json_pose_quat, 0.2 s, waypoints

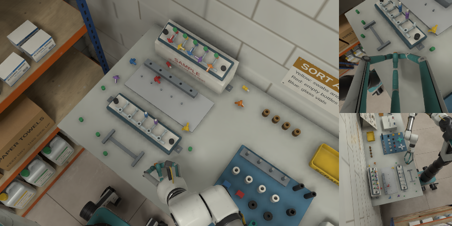R 346 -111 40, 30 52 -80, 38 -83 -40, 16, tips 0 -13 200, 10 6 200, 16 -9 182. Base. Camera 191 -249 1006, 32 20 -92, 54 -84 0
{"arm": {"position": [0.346, -0.111, 0.040], "rotation": [0.246, -0.936, -0.154, -0.198], "gripper": 0.016, "thumb": [0.000, -0.013, 0.200], "index": [0.010, 0.006, 0.200], "middle": [0.016, -0.009, 0.182]}, "base": [0.000, 0.000, 0.000]}

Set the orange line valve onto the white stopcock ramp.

{"arm": {"position": [0.371, -0.099, 0.067], "rotation": [0.260, -0.962, -0.017, -0.077], "gripper": 0.001, "thumb": [0.000, -0.009, 0.199], "index": [0.006, 0.000, 0.198], "middle": [0.016, -0.009, 0.181]}}
